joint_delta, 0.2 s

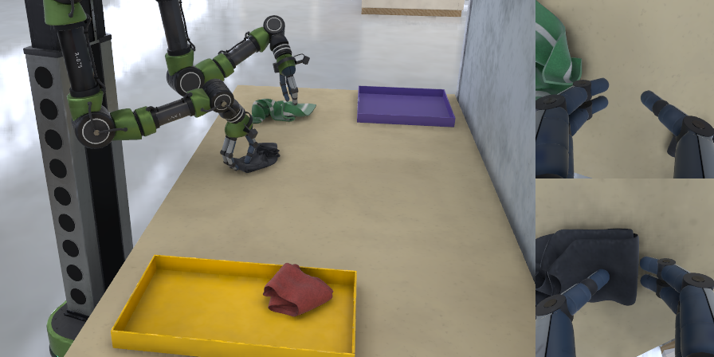R joints -45 -2 105 13 -64 160, 371 106 821, 1 2 -100, -44 -90 -2, 35, tips 0 -27 145, 12 26 147, -12 26 147. L joints 49 1 117 47 -109 94, 402 461 917, 18 9 -98, 60 -80 4, 37, tips 0 27 146, 12 -26 146, -12 -27 146. Torso joints 638. Base. Camera 1097 -1425 1571, -35 83 -43, 92 38 0

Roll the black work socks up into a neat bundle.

R496509485495498504492t500504501i500495500m500495500 L500501500500499501499t500500500i500500500m500500500 B500500500
